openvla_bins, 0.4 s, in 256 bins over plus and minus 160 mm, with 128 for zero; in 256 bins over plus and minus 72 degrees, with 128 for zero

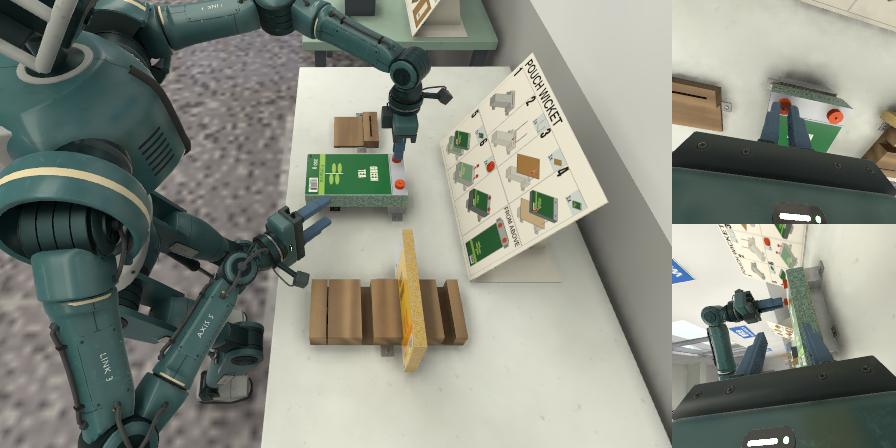R -24 -23 823, 72 -51 47, -1 68 74, 50. L 141 -166 929, 1 60 80, -1 80 -60, 12. Base. Camera 762, -1 -59 -80

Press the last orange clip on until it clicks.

128 128 128 128 128 128 116 128 136 139 128 128 128 29 128 128 128
